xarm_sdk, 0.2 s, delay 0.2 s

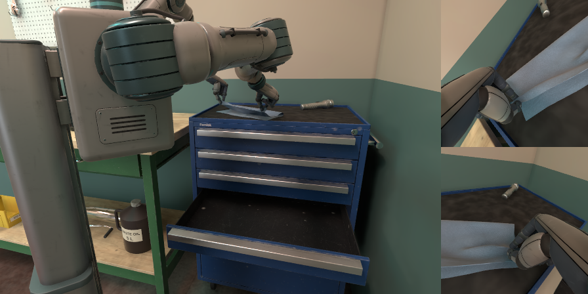R 620 256 434, 11 45 -89, 98 -21 2, 0, tips 15 43 121, 17 57 121, 7 33 70, -8 29 64, -17 31 56. L 557 509 437, 3 0 -100, -97 -24 -3, 0, tips 15 -44 119, 17 -57 121, 7 -32 70, -8 -29 64, -17 -31 56. Camera -15 -597 606, 43 85 -30, 89 -46 -2
right.set_servo_cartesian([619.8, 256.4, 433.7, 178.5, -27.4, 78.8])
right.set_gripper_position(0)
right.move_thumb(14.8, 42.7, 121.3)
right.move_index(16.5, 56.9, 121.2)
right.move_middle(7.3, 32.9, 70.2)
right.move_ring(-7.5, 29.0, 63.8)
right.move_little(-17.1, 30.7, 56.5)
left.set_servo_cartesian([557.1, 509.0, 437.1, -178.5, -0.5, -76.3])
left.set_gripper_position(0)
left.move_thumb(15.5, -43.9, 119.5)
left.move_index(16.7, -57.4, 121.4)
left.move_middle(6.7, -32.1, 69.9)
left.move_ring(-7.5, -29.0, 63.6)
left.move_little(-16.9, -30.8, 56.3)

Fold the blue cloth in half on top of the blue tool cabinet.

right.set_servo_cartesian([622.8, 256.0, 417.0, 179.9, -26.9, 79.0])
right.move_thumb(15.3, 40.7, 119.8)
right.move_index(16.5, 56.4, 120.7)
right.move_middle(6.8, 32.4, 75.7)
right.move_ring(-8.5, 29.0, 66.8)
right.move_little(-17.1, 30.7, 60.0)
left.set_servo_cartesian([559.2, 509.8, 420.3, -180.3, -0.6, -76.1])
left.move_thumb(16.5, -47.9, 116.0)
left.move_index(18.2, -47.9, 116.9)
left.move_middle(6.7, -33.1, 76.9)
left.move_ring(-8.6, -28.5, 68.1)
left.move_little(-16.9, -31.3, 61.8)
